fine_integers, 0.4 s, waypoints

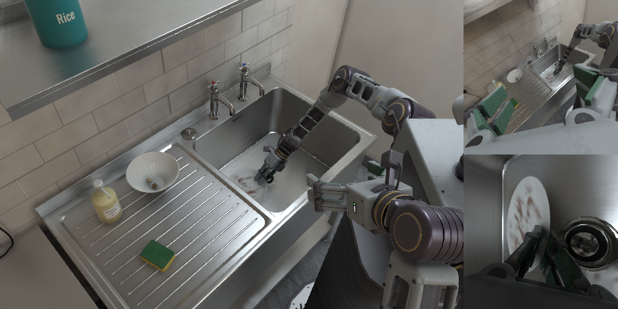R 392 -565 45, 55 31 -77, -67 -39 -64, 9. L 321 64 859, 24 -80 -55, -96 -28 -1, 112. Camera 523 494 1414, 0 -66 -75, -100 -1 1
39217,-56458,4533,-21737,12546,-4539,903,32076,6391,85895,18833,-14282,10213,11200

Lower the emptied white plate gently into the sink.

39168,-56467,3613,-21860,12632,-4434,0,32093,6373,85893,18823,-14280,10225,11200
